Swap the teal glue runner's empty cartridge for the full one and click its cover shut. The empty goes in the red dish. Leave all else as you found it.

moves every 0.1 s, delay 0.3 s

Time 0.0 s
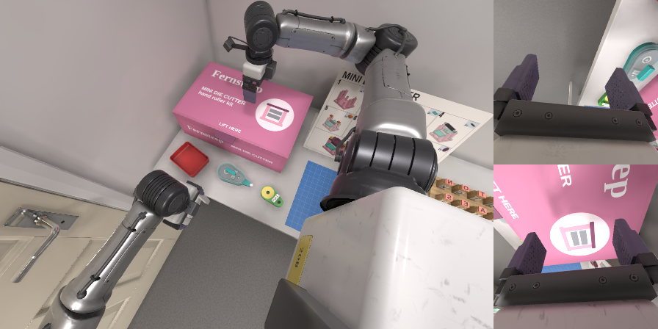C568 R506615364500600500543500590094e586584363 L456640274500600500542500591094e417600202

hold
B500502496
B500507487
B500515473
B500523459
B499530447
B497535438
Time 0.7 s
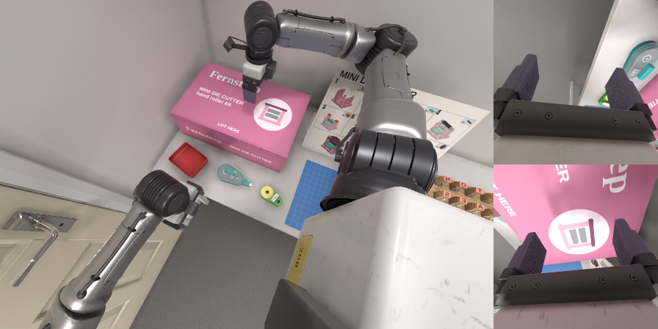C568 R506615364500600500543500590094e585584364 L456640274500600500542500591094e418600201

B495539431
B493543425
B491544422
B489543422
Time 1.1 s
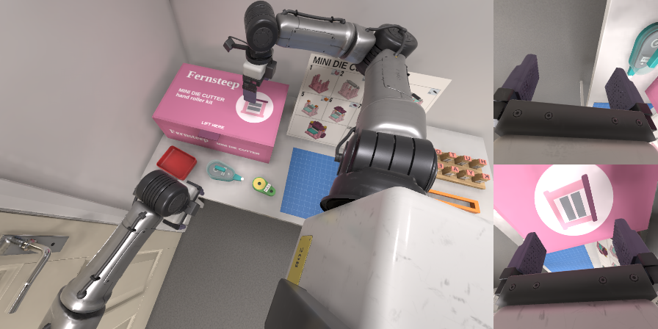C568 R506615364500600500543500590094e586584363 L456640274500600500542500591094e417600202

B486540425
B485536431
B486531439
B487525448
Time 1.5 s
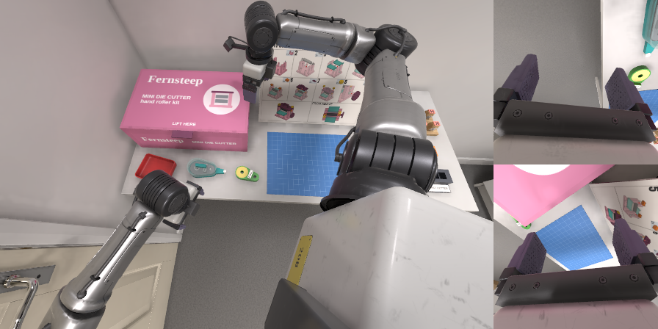C568 R506615364500600500543500590094e587584363 L455640274500600500542500591094e417600202

B488519459
B492513473
B496506487
hold
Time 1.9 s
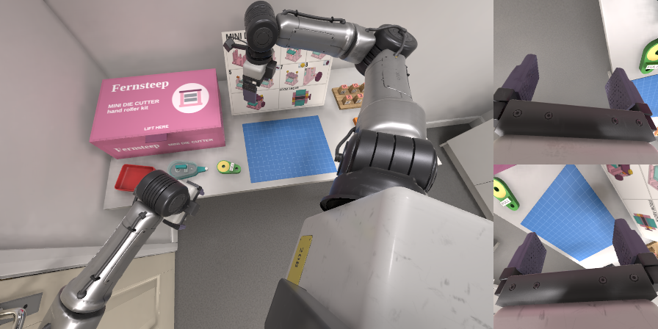C568 R506615363500600500543500590094e586584363 L456640274500600500542500591094e417600202

hold
hold
hold
hold
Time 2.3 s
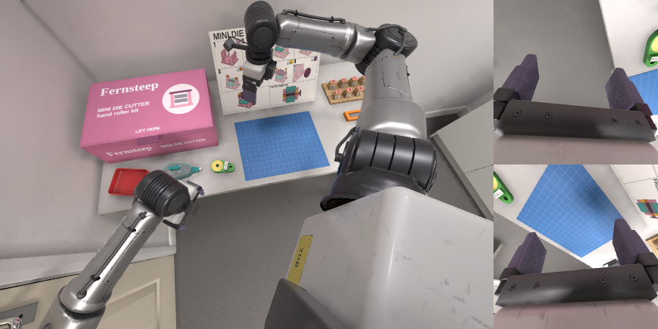C568 R506615364500600500543500590094e586584363 L456640274500600500542500591094e417600202

hold
R499506488498505502460 L494501510500508500463
R497512474497512505460 L487503521500517500500
R492518459494518507460 L479504533500526500500
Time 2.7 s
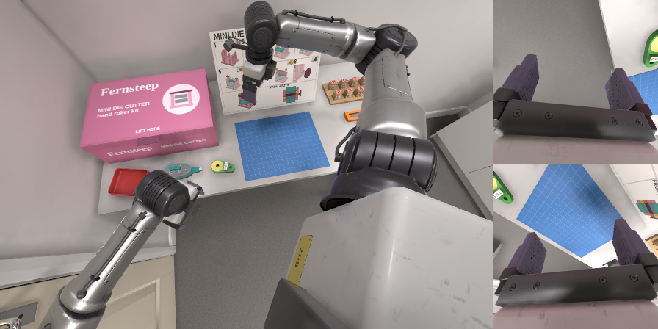C568 R506615364500600500543500590094e586584363 L456640274500600500542500591094e417600202

R488519452492520506500 L475505539500531500500
R486515459493517504460 L477505535500527500500
R486511471495513501460e489478510 L483505527501520500500
R487509478496511500460e485490508 L487505521501517500500
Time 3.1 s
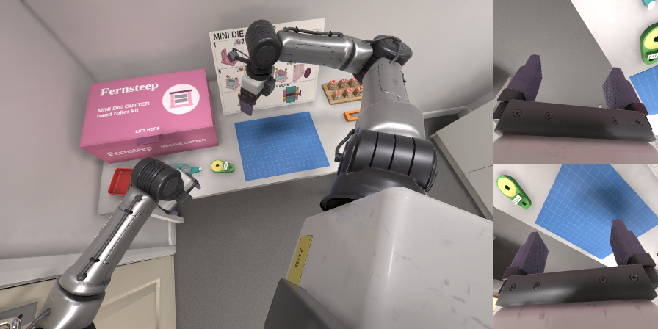C568 R504620351492600495559509581083e587589361 L449641284500600499566500575082e418598207

R487508480496511500500e482517502 L488505520501516501500
R483510477495512499500e476541498 L486507522500517501500
R476514474496515497500e462554494 L483511527500521500500
R468517474497517496500e452554492 L481515530500524500500
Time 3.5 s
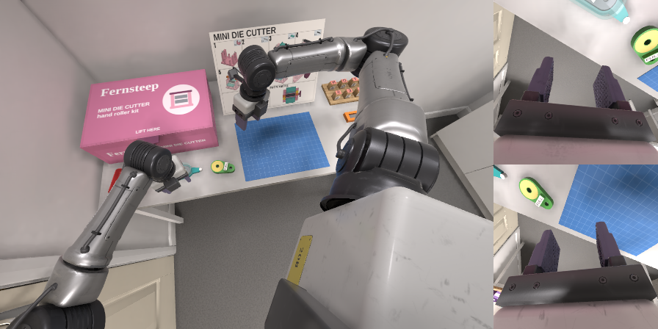C568 R497626338489599490574515565043e581589364 L442644296500600500587500550057e422595217

R461522475498518496500e448542492 L482516527501521500500
R456527478500519496500e446534490 L486516521501517500500
R453531481501519498500e450534485 L493511512501510500500
R452534483502517501500e455535479 L497505505500504501500
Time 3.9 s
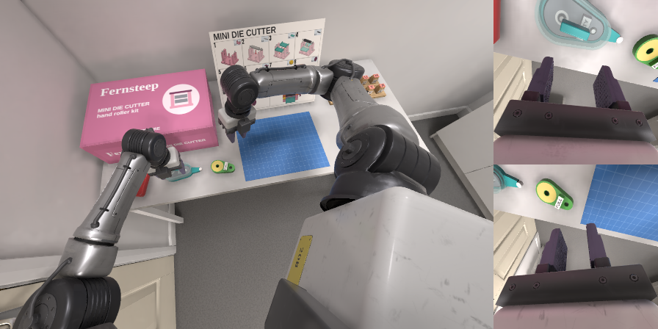C568 R487632328491599487586515548030e568606362 L435648307500600499597500524057e427594225

R455536484503515503500
R458536485504513504500
R467530488504510504500
R477522491503507504500
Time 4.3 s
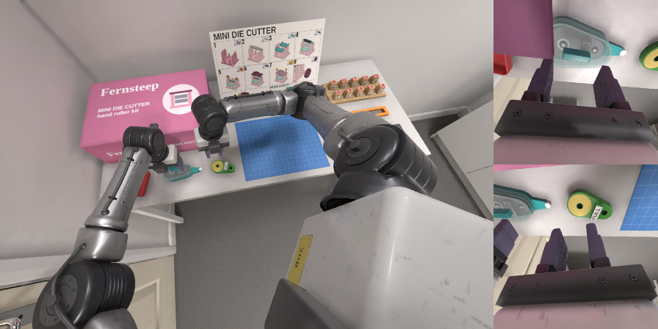C568 R467645320490599491596512524030e547620356 L432652311500600499599500512057e432594230

R488513496502504503500
hold
hold
hold
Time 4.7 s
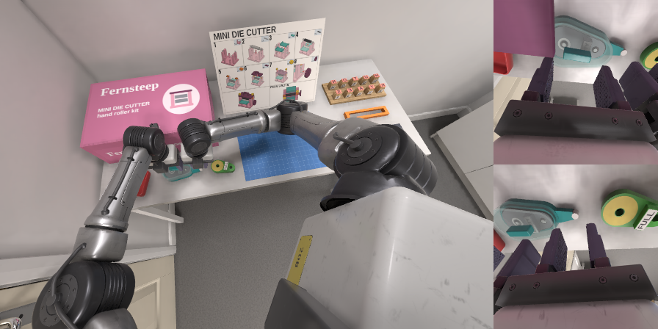C568 R454657315484599498598516512030e535631346 L432652311500600500599500512057e432594230

hold
hold
R498512501 L500512498
R497523502 L500522497501500499500
R498527501 L501524497
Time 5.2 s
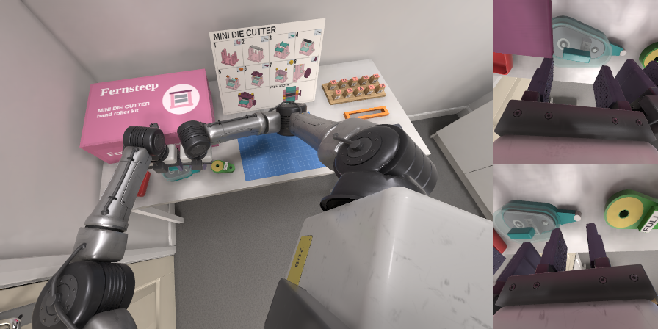C568 R454657315483599498598517512030e535631346 L432652311500600500599500512057e432594230

R498523500 L501517498500500500460
R498516501 L500509500500501501460
R500509501 L500503501500501500460
R501507500 L500500500500500500500
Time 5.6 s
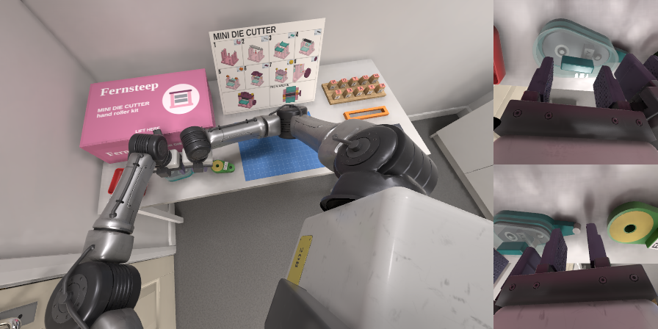C568 R453666316484599498598517512030e537633344 L432660310501600500599499512057e433599230

R502509499
R503512499 L500500500500500500460
R504514499 L501500500500500500460
R504515499 L501499500
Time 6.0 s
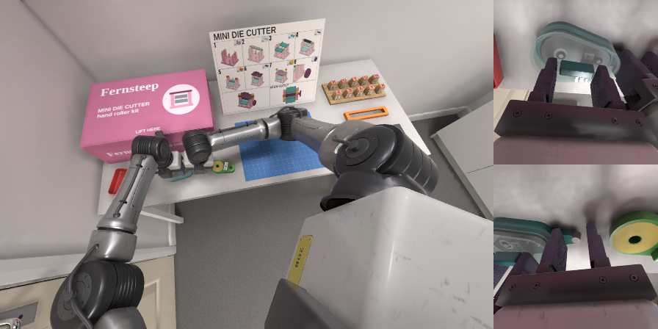C568 R453669316483598498598517512030e537634343 L432661310500600500599500511044e433599230

L500498500
L500495499
L499491499
L496488499
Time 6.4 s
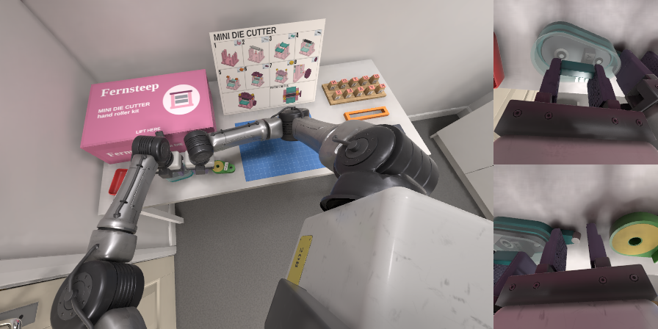C568 R453669316481598498597520512030e539634343 L432661310500600500599500511039e433600230

L494488498
L494492498
R504513498 L494490497
R503509499 L498486490
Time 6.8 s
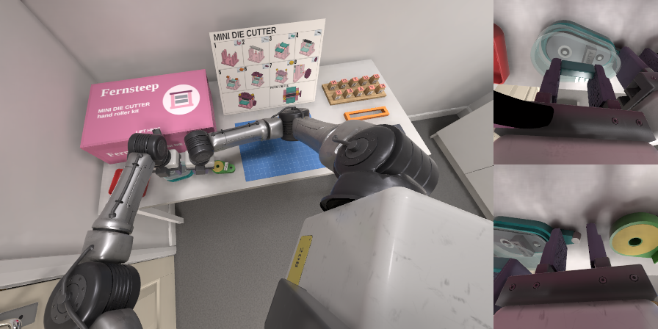C568 R453669316480598498597520512030e539634343 L431657310500600500599500512039e432598229

R501504499 L503484482e483491482
R501498499 L508488470e477492471
R500493500 L511493460e476499464
R499493500 L512497453e477503458
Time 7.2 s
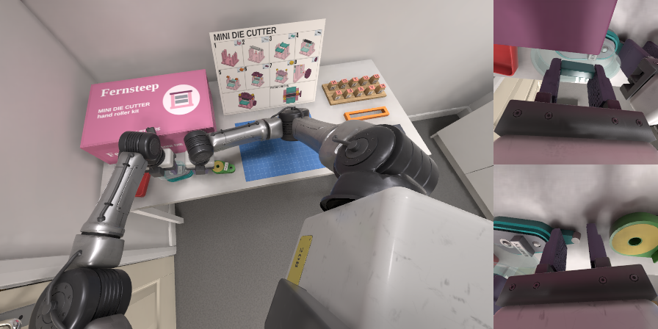C568 R453669316481598498597519512030e539634343 L429652308500600501599500512039e430596227

R500495500 L513500452e480504457
R501491500 L513501452e483504458
R499484500 L513502452e486504459
R490481499500500498500 L512501452e488503460
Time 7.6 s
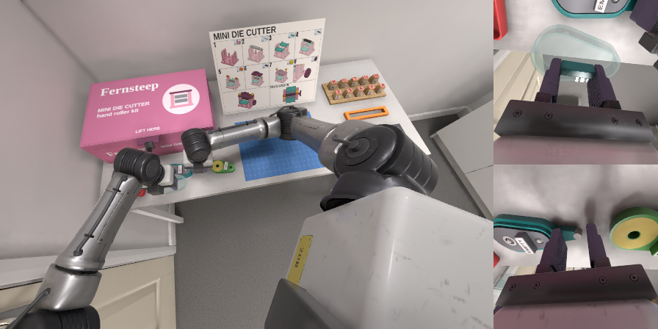C568 R453667316483599498598517512030e537634344 L434649291499600501599501512039e420595213

R480483498501500495500 L512501454e490502461
R469489496501500492500 L510501461
R464495496501500490500 L507501471
R468499496501500491500 L504501484
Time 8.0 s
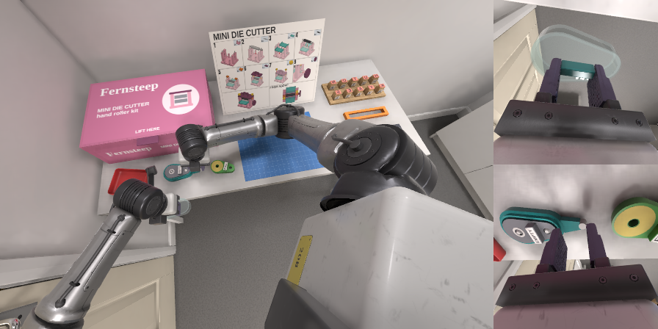C568 R449659315487599498598514512030e530632344 L439649269500600501599500512039e413596192

R476499497501500494500e468488494
R488500499501500497500e483490500
hold
hold
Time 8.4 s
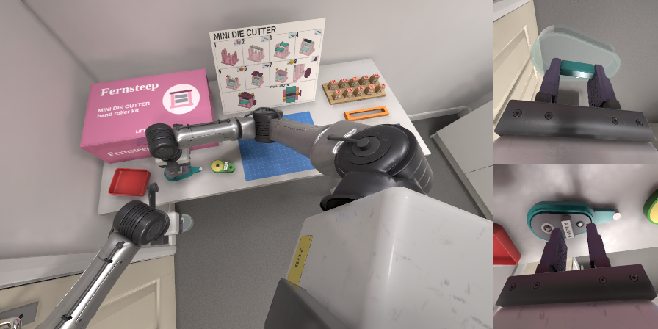C568 R436658313499600499599501512030e513629339 L441650261500600500599500512039e412596185

R500500499500500500500
hold
hold
hold
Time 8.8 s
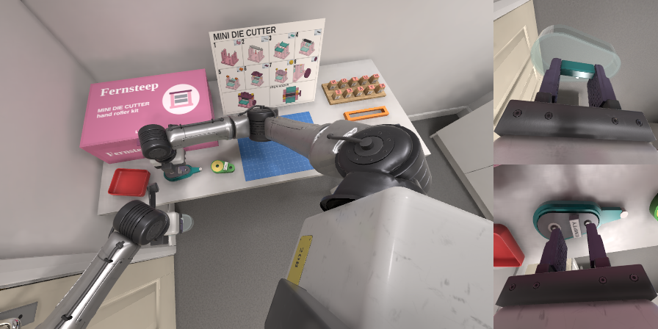C568 R435658314500600500599500512030e511628339 L441650261500600500599500512039e411596185

R501510500
R501518499
R501519499
R501513499
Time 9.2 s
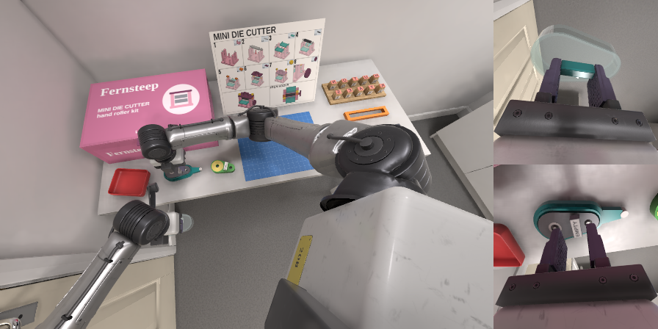C568 R435659314500600500599500512030e511628339 L441650261500600500599500512039e412596185

R500507500
hold
hold
R500501501500500500470
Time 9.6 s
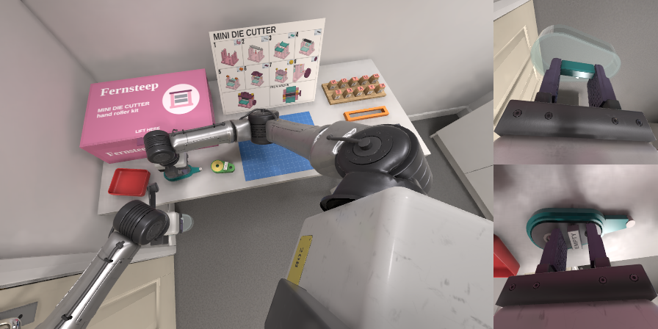C568 R435665313500600500599500512030e513630338 L441650261500600500599500512039e412596185

hold
hold
hold
hold
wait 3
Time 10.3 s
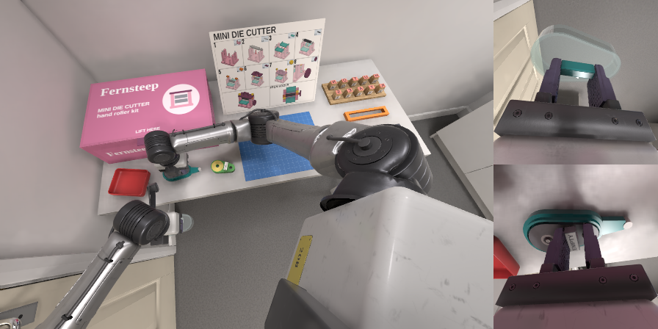C568 R435665313500600500599500512014e513630338 L441650261500600500599500512039e412596185

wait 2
R500491500
R499482499
R494477496
R487479491e483486502
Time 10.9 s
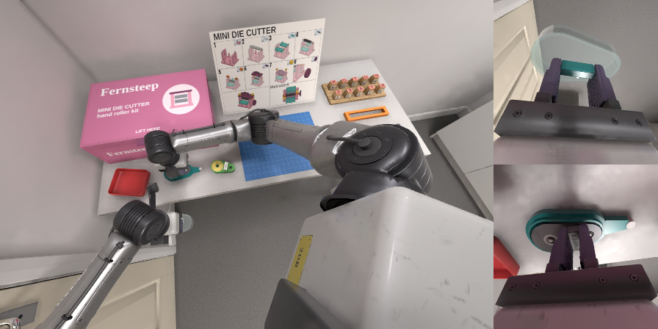C568 R435665313500600500599500512013e513630338 L441650261500600500599500512039e412596185

R474485483e470482496
R461491477e460485483
R450496475e454488471
R444498478e452484466
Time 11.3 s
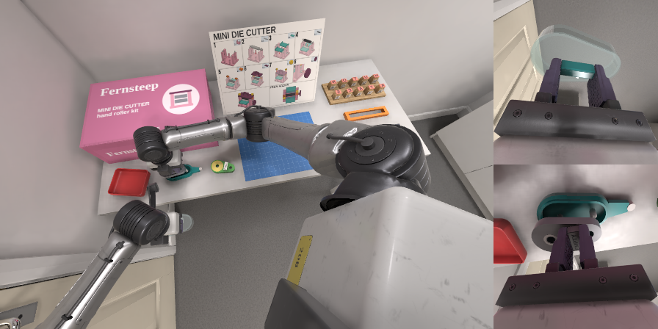C568 R432656311500600500599500512013e509627338 L441650261500600500599500512039e411596185

R441500488
R442502496
R453503501500501501500
R466503502
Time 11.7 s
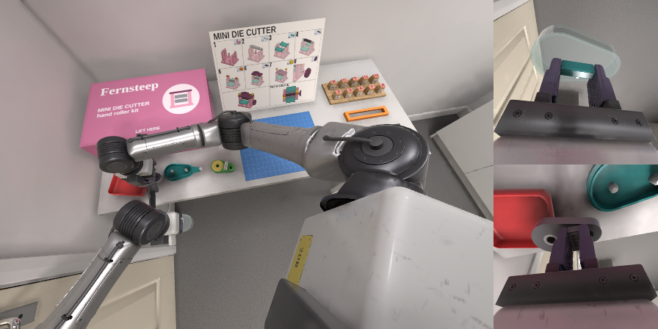C568 R407655301501600500599499512013e485618324 L441650261500600500599500512039e412596185

R483502503500500501500
R494501502
hold
hold
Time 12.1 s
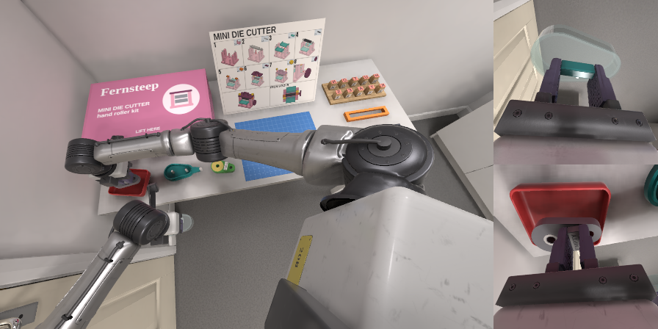C568 R392656302500600500599500511013e473610313 L441650261500600500599500512039e412596185

R501511500
R501521501
R501524500
R500518500501500500514
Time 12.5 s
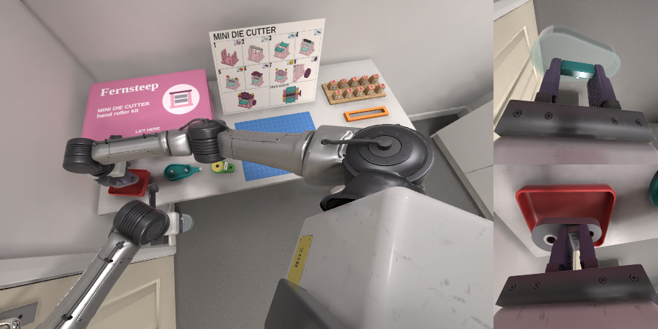C568 R392657302500600500599500512013e473610313 L441650261500600500599500512039e412596185

R500511500
R500504500500500500500
hold
hold
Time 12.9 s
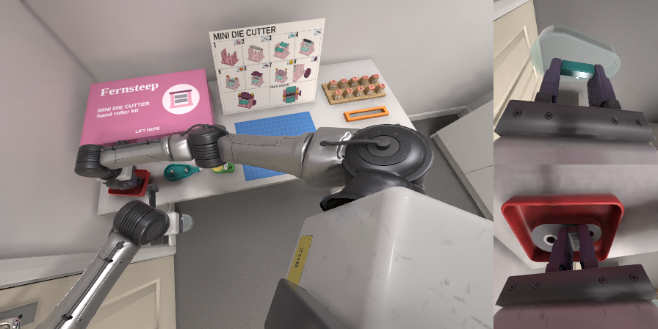C568 R392665302500600500599500512015e473612310 L441650261500600500599500512039e412596185

hold
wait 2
R500490501
R502480501500500500503
R511476502500501500500
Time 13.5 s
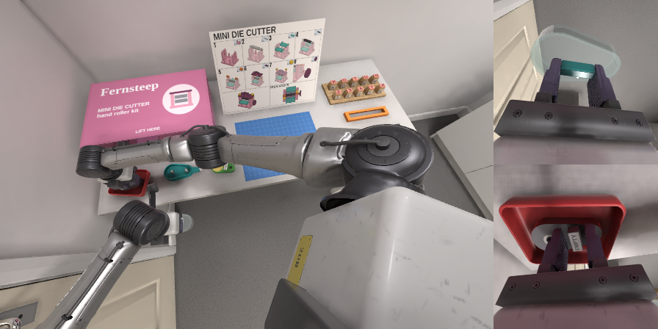C568 R392665302500600500599500512027e473612310 L441650261500600500599500512039e412596185

R523480504500502500500e519508528
R539488507500503500500
R550494509500504500500
R557499510500505499500
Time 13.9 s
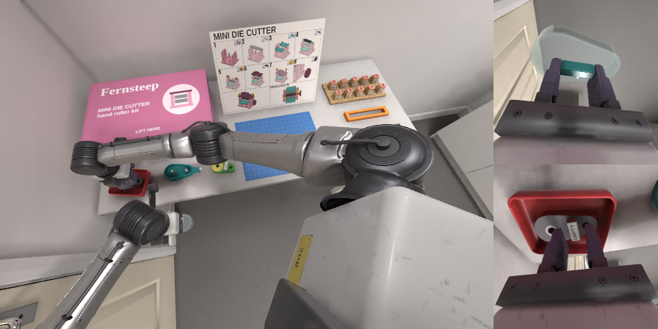C568 R394659302500600500599500511027e475612314 L441650261500600500599500512039e412596185

R559501510499505499500
R561501511499505499500e550514534
R561501511500505500500e550503538
R561501511500505499500e550496537
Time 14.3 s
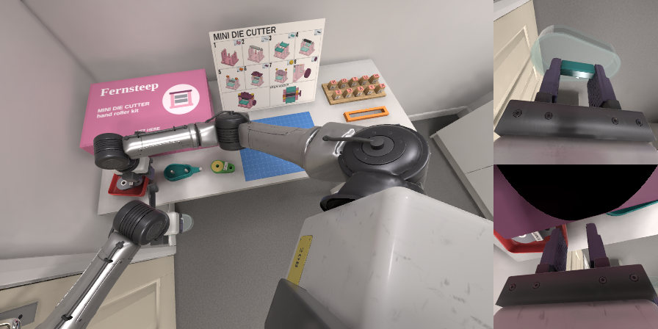C568 R416655306499600500600501504030e496623332 L441650261500600500599500512039e411596185

R561501510500505499500e550491535
R560501510499505499500e552491530
R560503510499506499500e554494524
R560505510499506499500e556494520
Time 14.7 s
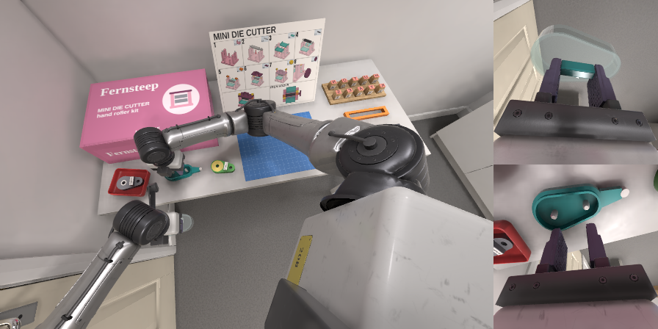C568 R441655311499600500600501497030e517622347 L441650261500600500599500512039e412596185

R557507510500505499500
R546506508500504500500
R532505505
R516503503500501500500
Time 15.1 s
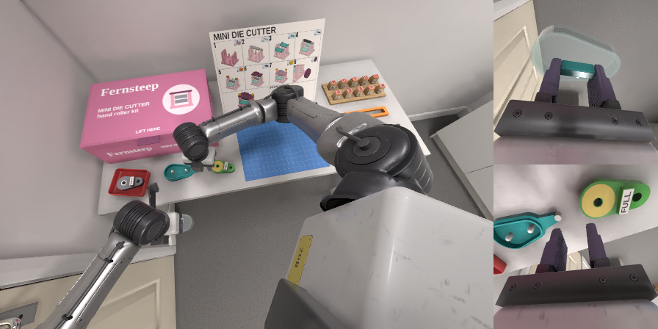C568 R466656315500600500599500489030e540619356 L441650261500600500599500512039e412596185

hold
hold
L500500500
hold
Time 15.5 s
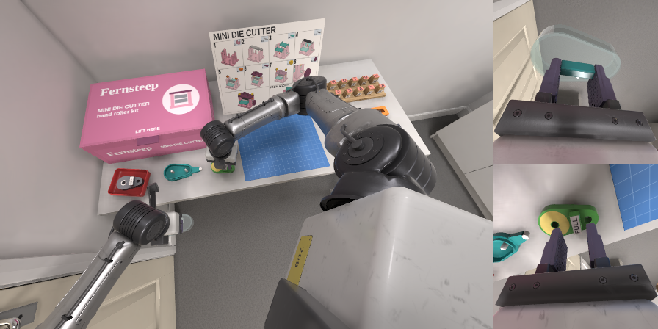C568 R478658317499600500599501486030e549616358 L442650261500600500599500512039e411596185

hold
R501510500500500499500
R501519501
R501520500
R500515500
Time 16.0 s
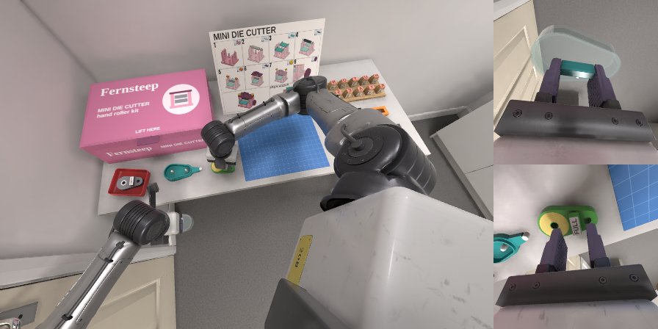C568 R478658317500600500599500486030e549617358 L441650261500600500599500512039e412596185

R500508500
hold
hold
R500500500500500500470
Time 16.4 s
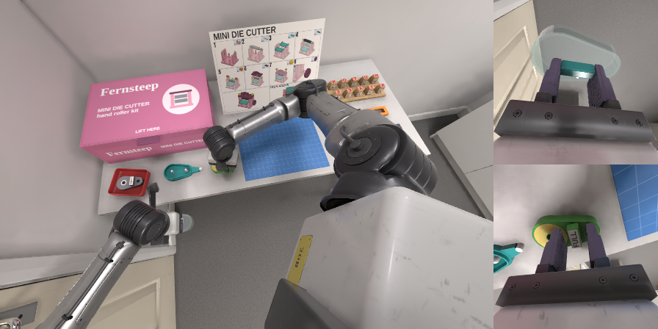C568 R478665317500600500599500486030e549619357 L442650261500600500599500512039e412596185

hold
hold
hold
hold
hold
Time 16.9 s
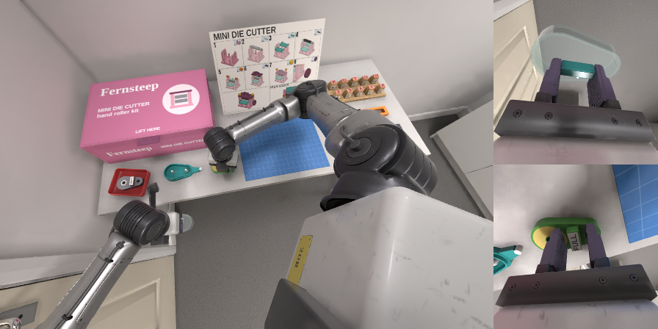C568 R478666317500600500599500486023e550619356 L442650261500600500599500512039e412596185

hold
hold
R500491500
R498482500
R491478500499498500500
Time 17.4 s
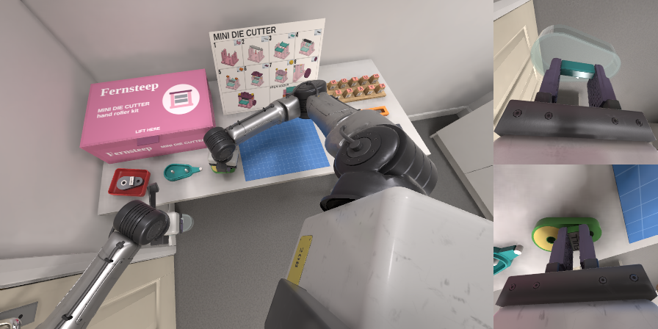C568 R478666317500600500599500486013e550619356 L442650261500600500599500512039e412596185

R481480499499497500500
R467487497500495500500
R455493496500493500500
R448498495500491500500e451505488
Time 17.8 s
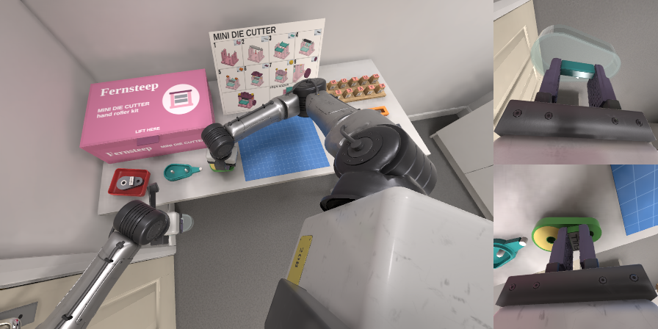C568 R476659317500600499599500488013e545618357 L442650261500600500599500512039e411596185

R445500495500491500500
R446502495501491501500
R449503495500491501500
R459504496500493501500
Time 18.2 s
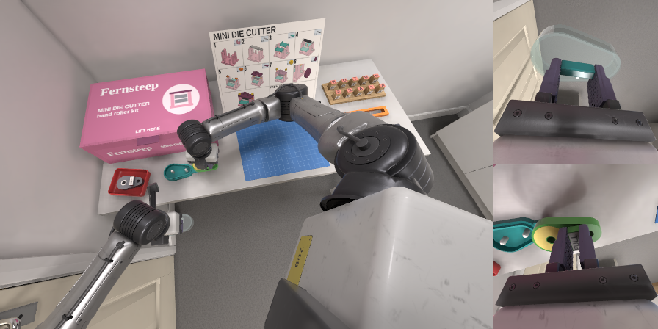C568 R460657316501600499600499497013e531620354 L441650261500600500599500512039e412596185

R471504498500495500500
R486503499
hold
R500501500
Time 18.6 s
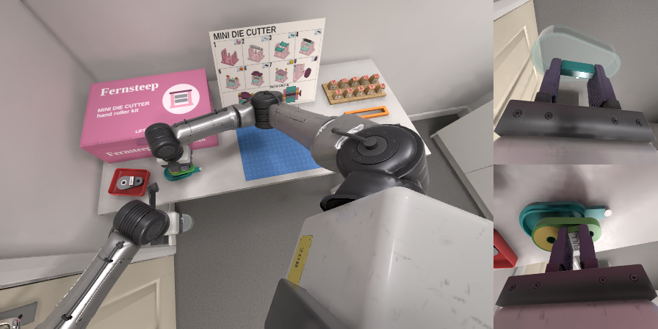C568 R438658314501600499600499510013e511620346 L441650261500600500599500512039e412596185

hold
R500501500
R499507501500499501500
R499513501
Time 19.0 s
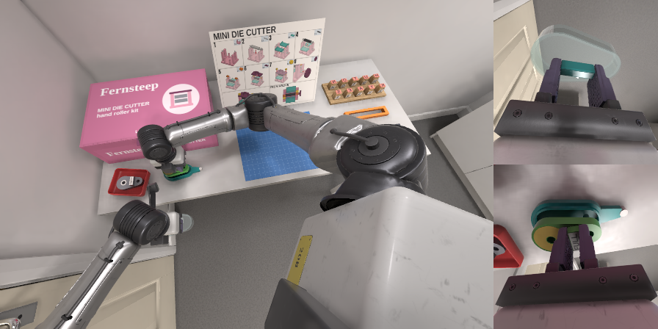C568 R435658313501600500599499511013e510620345 L442650261500600500599500512039e411596185

R500516501501500501500
R500514500501500501512
R500509500
hold
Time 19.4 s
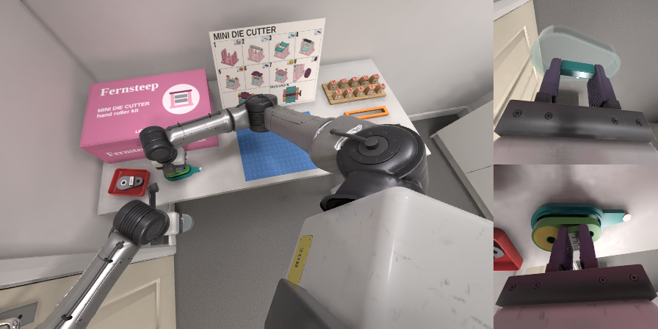C568 R435661314500600500599500512013e511621345 L442650261500600500599500512039e412596185

hold
hold
hold
hold
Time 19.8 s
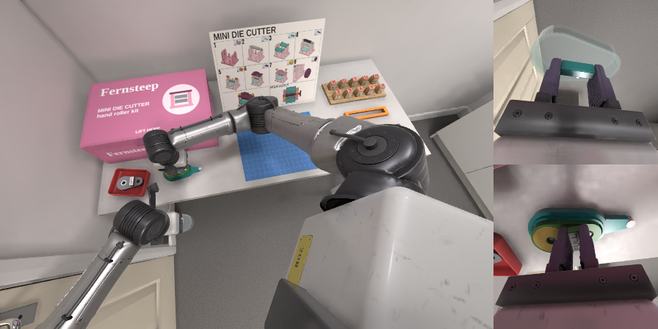C568 R435664314498600501599502512013e511622344 L441650261500600500599500512039e412596185

hold
R501490500
R504479500 L500500502
R517477501499500502500e514491514 L498500514
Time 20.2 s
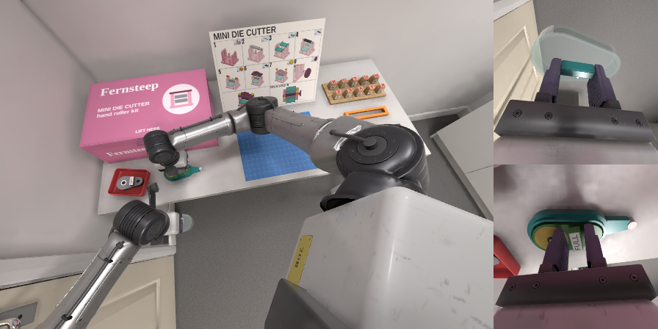C568 R435665314499600501599501512025e511623344 L442650261500600500599500512039e412596185

R533484502499500504517 L496500530500500502500
R550493503499500505500 L495500546500500503500
R557499503499500506500 L494501556500500504500
R550504502499500506500 L492501560499500505500
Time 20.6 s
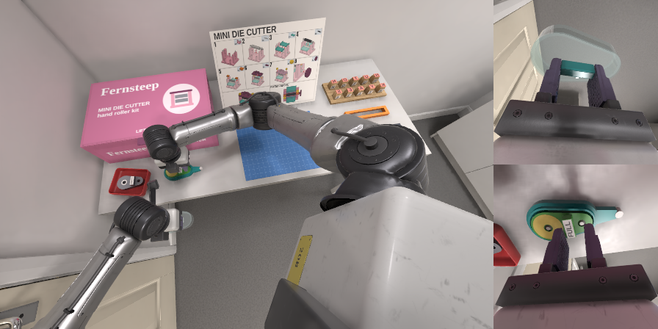C568 R440658314497600500599503512025e513621347 L441650265500600500599500512039e412597187

R536505501499500505500 L491500561500500505500
R519503500 L491501560500500505500
R506501500 L491503556500500504500e530494552
L493508544500500504500e527495540
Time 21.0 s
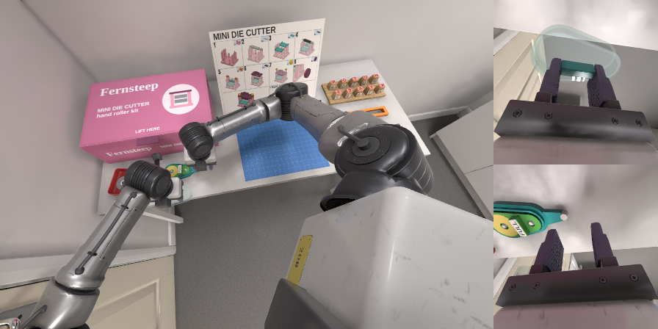C568 R460658315488599499599512512042e534620355 L438650288494600499599506511039e417596207

L495511530
L498509514
hold
hold
